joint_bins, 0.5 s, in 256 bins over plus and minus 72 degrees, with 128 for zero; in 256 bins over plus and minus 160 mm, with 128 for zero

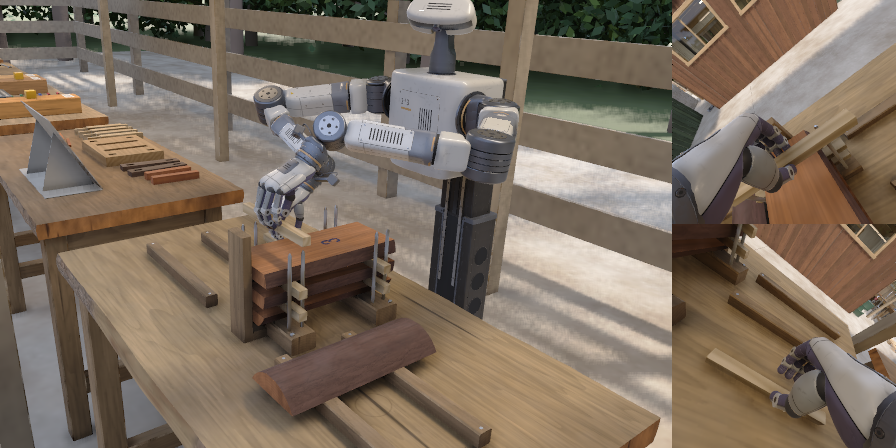R joints 82 42 -113 126 -154 74 -75, 471 -121 53, 5 5 -100, 100 -5 5, 27, tips 15 26 125, 21 68 125, 4 68 125, -12 68 122, -27 71 109. L joints 88 39 -83 89 -122 64 -128, 690 164 235, 10 -6 -99, -99 6 -10, 15, tips 15 -31 124, 21 -61 126, 4 -61 125, -13 -60 121, -28 -57 109. Torso joints 756. Base. Camera 1320 1205 688, -57 -74 -35, -80 60 3

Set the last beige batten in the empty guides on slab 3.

128 128 128 128 128 128 128 73 128 128 128 128 128 128 128 128 128 128 128 128 128 128 128 127 128 128 119 132 123 118 0 128 128 128 128 128 128 128 128 128 128 128 128 128 128 128 128 128 128 128
